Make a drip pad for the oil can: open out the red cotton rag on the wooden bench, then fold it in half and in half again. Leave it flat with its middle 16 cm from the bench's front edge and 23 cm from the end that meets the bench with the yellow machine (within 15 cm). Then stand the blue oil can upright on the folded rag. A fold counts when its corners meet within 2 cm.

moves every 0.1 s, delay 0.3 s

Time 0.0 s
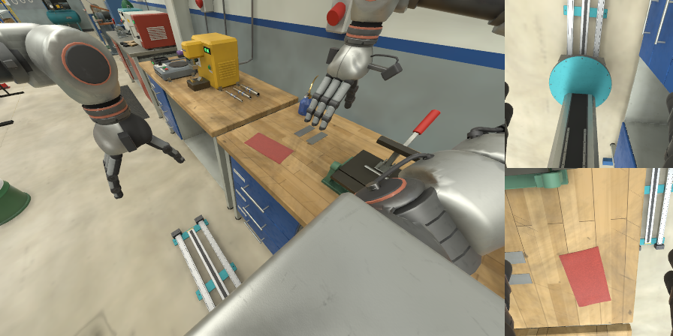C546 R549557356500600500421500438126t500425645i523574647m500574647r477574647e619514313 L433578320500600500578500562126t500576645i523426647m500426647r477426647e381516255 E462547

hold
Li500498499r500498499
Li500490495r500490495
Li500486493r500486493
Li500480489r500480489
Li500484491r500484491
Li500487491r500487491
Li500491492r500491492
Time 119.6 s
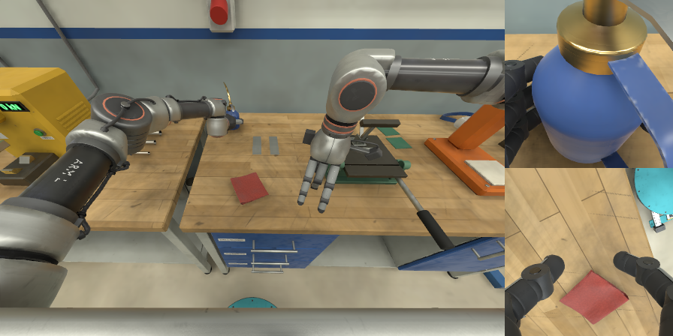C548 R538589323500600500463500407040t500470645i523603629m500528647r477598633e619528305 L468622444513542590599500486070t500545645i523461646m500458646r477457647e424554329 E500548

L500491498
L500498500
hold
hold
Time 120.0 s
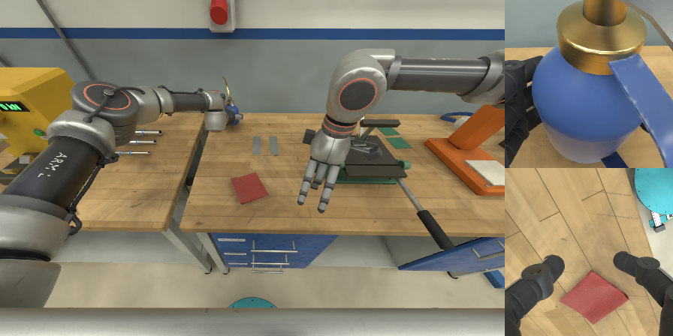C548 R538589323500600500463500407040t500470645i523603629m500528647r477598633e619528305 L468614442513542590599500485070t500545645i523461646m500458646r477457647e421548329 E500548

L503494485
L507489469
L510486458
L511485453e479478493
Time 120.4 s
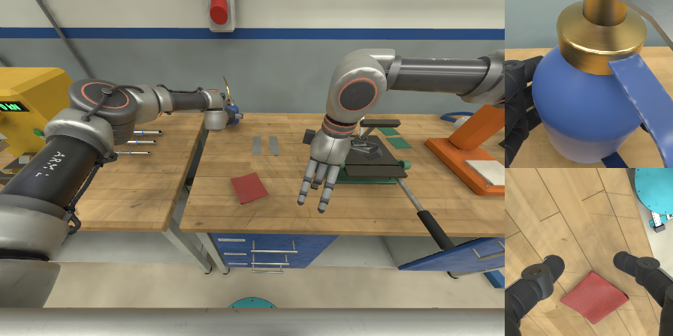C548 R538589323500600500463500407040t500470645i523603629m500528647r477598633e619528305 L468614442513542590599500485070t500545645i523461646m500458646r477457647e421548329 E500548

L513486450
L513488450
L512490449e489485494
L512492449e494486495
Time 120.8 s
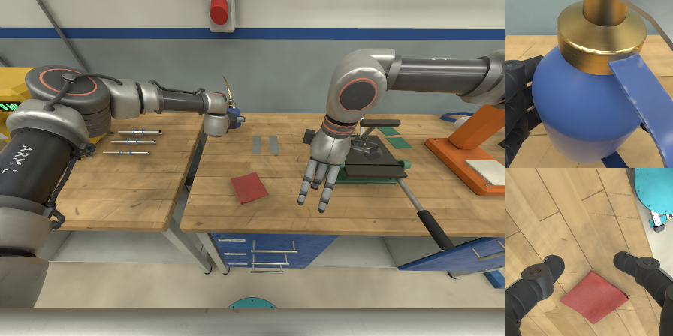C548 R538589323500600500463500407040t500470645i523603629m500528647r477598633e619528305 L472609426513542590599500486070t500545645i523461646m500458646r477457647e411540326 E500548

L512495449e495490496
L513497449e499493498
L513499448e505495500
L513500448e507496501
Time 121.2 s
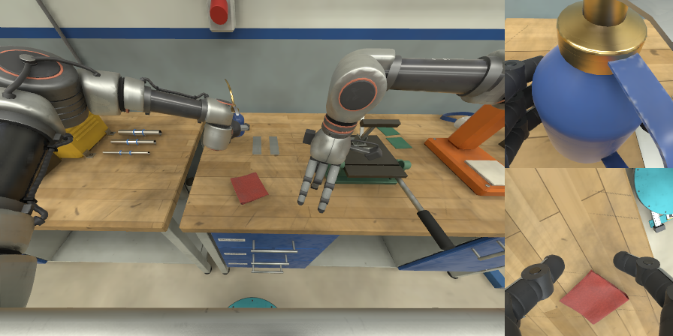C548 R538589323500600500463500407040t500470645i523603629m500528647r477598633e619528305 L477604403513542590599500486070t500545645i523461646m500458646r477457647e405533324 E500548

L512501448e511497502
L512502448e515500504
L512502448e519502505
L512503448e523504506
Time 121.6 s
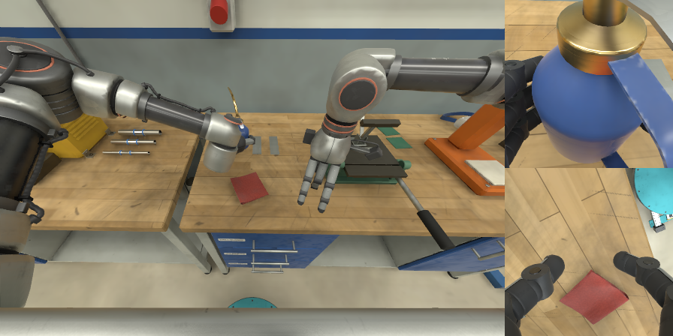C548 R538589323500600500463500407040t500470645i523603629m500528647r477598633e619528305 L482604381513542590599500485070t500545645i523461646m500458646r477457647e406531323 E500548

L512505448e528507507
L512508451e533512507
L509519464e529520508
L505529479e528519506
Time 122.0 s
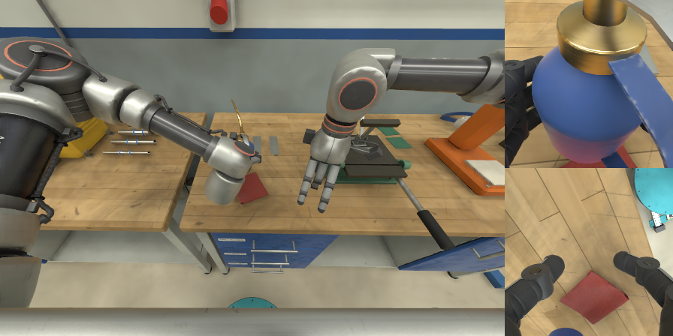C548 R538589323500600500463500407040t500470645i523603629m500528647r477598633e619528305 L487605358513542590599500485070t500545645i523461646m500458646r477457647e414531325 E500548

L502528491e526510503
L501521497e518507501
L500514498
L500510498
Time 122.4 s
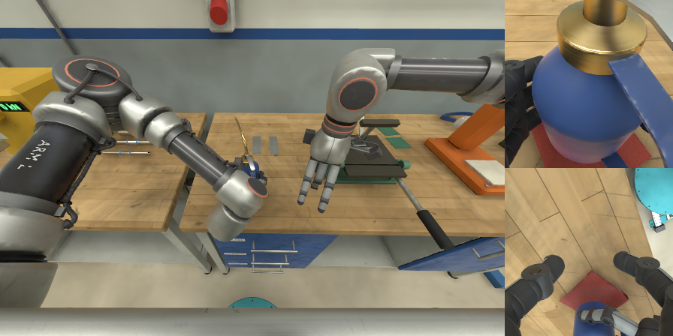C548 R538589323500600500463500407040t500470645i523603629m500528647r477598633e619528305 L491613343513542590599500485070t500545645i523461646m500458646r477457646e427539328 E500548

hold
L500501500
hold
hold
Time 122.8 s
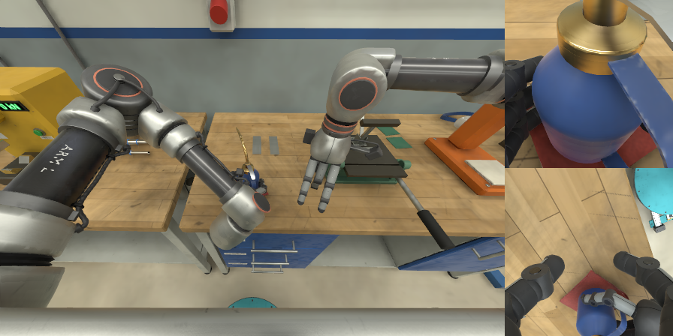C548 R538589323500600500463500407040t500470645i523603629m500528647r477598633e619528305 L491620342513542590599500485070t500545645i523461646m500458646r477457646e432542329 E500548

Lt500479497i500513498m500511499r500512499
Lt500493500i500504500m500504500r500504500
L500500500t500501500i500499500m500499500r500499500
Lt500501500i500499500m500499500r500499500
Lt500502500i500498500m500498500r500498500
Lt500502500i500498500m500498500r500497500
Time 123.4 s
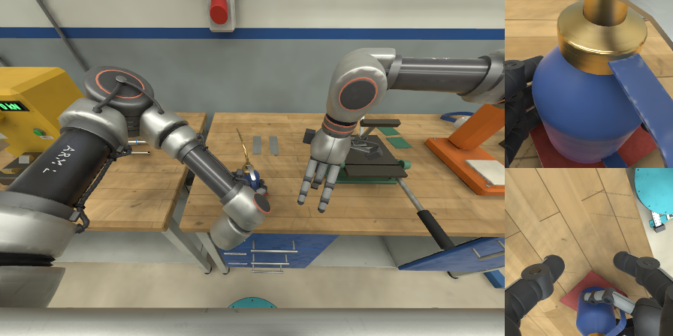C548 R538589323500600500463500407040t500470645i523603629m500528647r477598633e619528305 L492620342513542590599500486072t500546645i523461647m500457646r477457647e432542329 E500548

Lt500505500i500493500m500494500r500494500
Lt500511500i500486500m500489500r500490500
Lt500515500i500482500m500485500r500485500
Lt500518500i500481500m500483500r500483500
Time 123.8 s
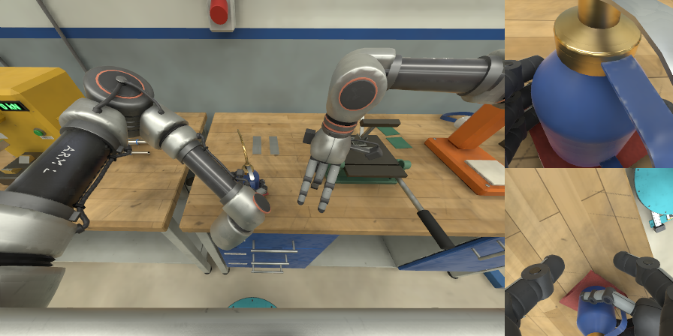C548 R538589323500600500463500407040t500470645i523603629m500528647r477598633e619528305 L492620342513542590599500485076t500548645i523458647m500455646r477454647e432542329 E500548

Li500486500
Lt500507500m500492500r500492500
Lt500503500
Lr500499500
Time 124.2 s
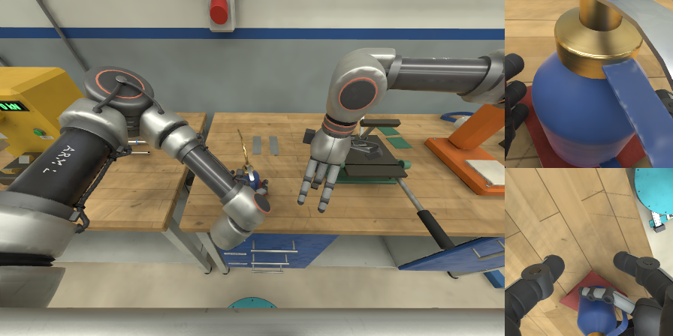C548 R538589323500600500463500407040t500470645i523603629m500528647r477598633e619528305 L492620342513542590599500486108t500564645i523438647m500438647r477438647e432542329 E500548

hold
hold
hold
hold
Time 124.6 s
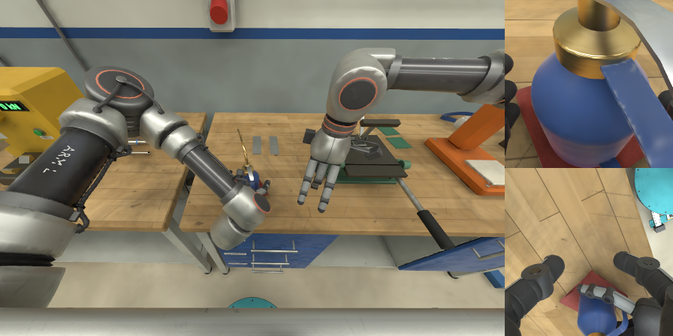C548 R538589323500600500463500407040t500470645i523603629m500528647r477598633e619528305 L492620342513542590599500486118t500568645i523433647m500433647r477432647e432542329 E500548

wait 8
L499499498
L498496491
L497493483e513491498
L497488474e527480495
L496483467499500501500e533472492
L496479463494500501500e530461487
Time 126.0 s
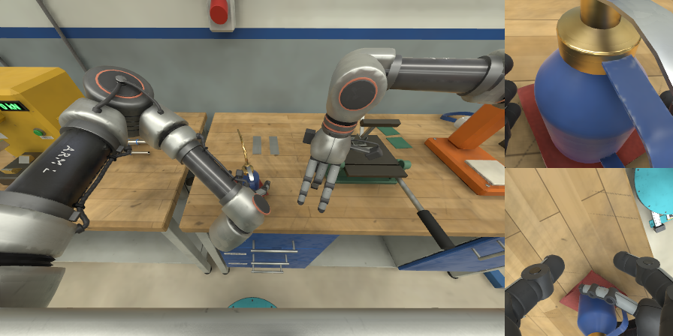C548 R538589323500600500463500407040t500470645i523603629m500528647r477598633e619528305 L491620340513542590599500486119t500569645i523433647m500433647r477433647e433542329 E500548

L495476464489500502500e520451482
L492474473486500503500e492452484
L488473482484499503500
L478475492483499503500
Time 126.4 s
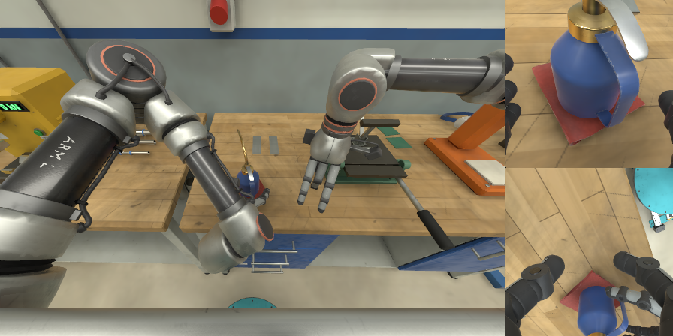C548 R538589323500600500463500407040t500470645i523603629m500528647r477598633e619528305 L489613327514545588599499485119t500569645i523433647m500433647r477433647e444530325 E500548

L468477499483500502500
L462478503484500502500e404484478
L461479506485501502500
L461481511486501501500
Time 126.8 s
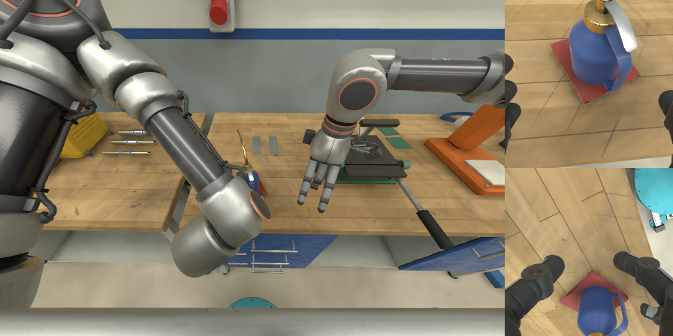C548 R538589323500600500463500407040t500470645i523603629m500528647r477598633e619528305 L483602318510564576599501486119t500569645i523433647m500433647r477433647e431512319 E500548

L462483517487500501500
L462487522488500502500
L465490523489500502500
L479494515
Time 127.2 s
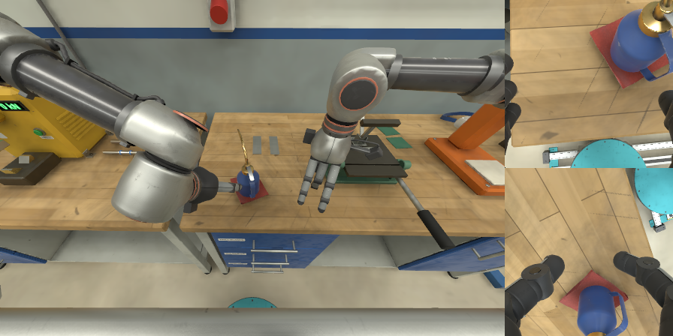C548 R538589323500600500463500407040t500470645i523603629m500528647r477598633e619528305 L467593320509580559599500485119t500569645i523433647m500433647r477433647e391508307 E500548

L494498505498500501500
hold
hold
hold
